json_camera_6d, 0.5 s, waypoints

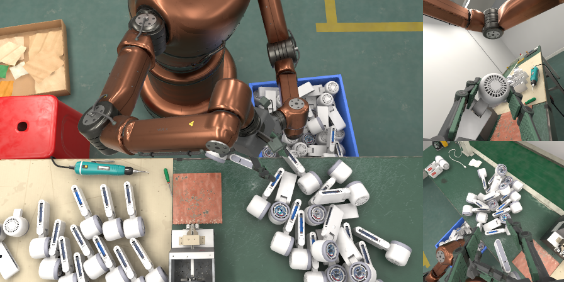R 156 54 993, 45 50 74, -49 83 -25, 60. L 26 20 1169, -87 41 -27, -37 -20 91, 59. Camera 1293, -1 -30 -96
{"right": {"position": [0.156, 0.054, 0.993], "rotation": [0.744, 0.251, -0.620, -0.493, 0.832, -0.255], "gripper": 0.060}, "left": {"position": [0.026, 0.020, 1.169], "rotation": [-0.316, -0.892, -0.323, -0.373, -0.196, 0.907], "gripper": 0.059}}

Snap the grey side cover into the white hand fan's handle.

{"right": {"position": [0.156, 0.054, 0.993], "rotation": [0.742, 0.251, -0.621, -0.495, 0.831, -0.255], "gripper": 0.060}, "left": {"position": [-0.059, 0.099, 1.191], "rotation": [-0.439, -0.485, -0.757, -0.477, -0.588, 0.653], "gripper": 0.050}}
